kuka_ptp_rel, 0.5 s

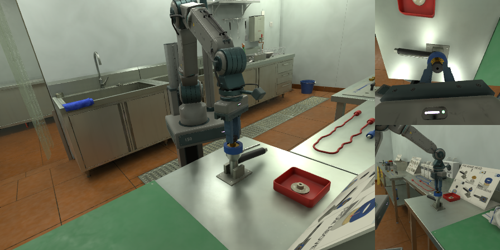R joints 15 22 17 102 -8 56 -26, 547 -9 920, 0 0 -100, 52 -85 1, 25. Torso joints 419. Base. Camera 1093 -266 1205, -91 20 -36, 26 96 -11

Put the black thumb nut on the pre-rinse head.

PTP_REL {A1 -9.26, A2 -0.56, A3 -11.98, A4 -0.13, A5 5.91, A6 -0.21, A7 53.33}
GRIP(0.3)
